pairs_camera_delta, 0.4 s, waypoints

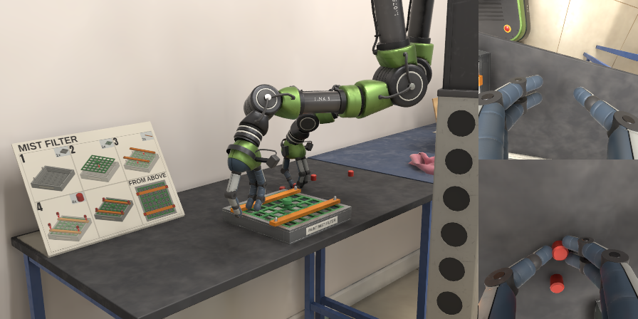R 187 80 1924, 8 98 17, 67 7 -74, 12, tips 0 -15 145, 12 14 147, -12 15 146. L 15 106 1308, 3 97 24, -61 20 -77, 38, tips 0 28 146, 12 -27 147, -12 -27 147. Base. Camera 559, -3 -97 -24

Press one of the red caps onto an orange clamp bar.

R: position x=-1 y=-14 z=-5 grip=-12 thumb thumb_x=+0 thumb_y=+24 thumb_z=-13 index index_x=+0 index_y=-18 index_z=-9 middle middle_x=+0 middle_y=-19 middle_z=-8 | L: position x=+0 y=+0 z=+0 grip=+1 thumb thumb_x=+0 thumb_y=+0 thumb_z=+0 index index_x=+0 index_y=+0 index_z=+0 middle middle_x=+0 middle_y=+0 middle_z=+0 | base forward=+0 left=+0 turn_left=+0.0
